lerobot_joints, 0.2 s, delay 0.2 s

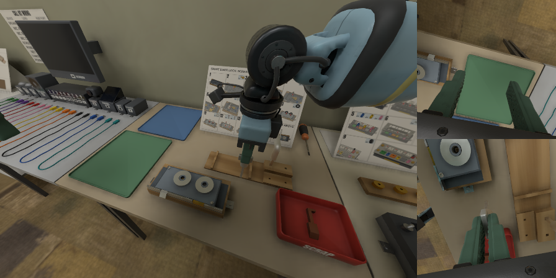R joints 147 31 -95 109 -67 91 8, 444 -106 174, 0 0 -100, 94 -35 0, 7. L joints 160 58 -87 108 -58 115 -141, 403 301 305, 1 0 -100, 33 95 0, 54. Torso joints 331. Base. Camera 223 -5 420, 76 -4 -65, -5 -100 0
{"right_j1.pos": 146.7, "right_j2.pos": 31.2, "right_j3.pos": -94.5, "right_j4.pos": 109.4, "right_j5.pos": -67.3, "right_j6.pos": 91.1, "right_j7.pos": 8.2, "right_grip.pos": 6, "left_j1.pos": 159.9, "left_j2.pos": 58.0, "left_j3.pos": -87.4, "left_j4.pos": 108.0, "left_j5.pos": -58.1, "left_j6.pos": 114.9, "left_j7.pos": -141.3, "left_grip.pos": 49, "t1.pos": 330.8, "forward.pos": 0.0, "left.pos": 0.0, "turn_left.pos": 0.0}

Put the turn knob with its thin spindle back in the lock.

{"right_j1.pos": 146.7, "right_j2.pos": 17.3, "right_j3.pos": -93.8, "right_j4.pos": 102.9, "right_j5.pos": -66.4, "right_j6.pos": 88.3, "right_j7.pos": 15.1, "right_grip.pos": 0, "left_j1.pos": 160.1, "left_j2.pos": 57.8, "left_j3.pos": -87.3, "left_j4.pos": 107.8, "left_j5.pos": -58.0, "left_j6.pos": 115.0, "left_j7.pos": -141.3, "left_grip.pos": 49, "t1.pos": 329.2, "forward.pos": 0.0, "left.pos": 0.0, "turn_left.pos": 0.0}
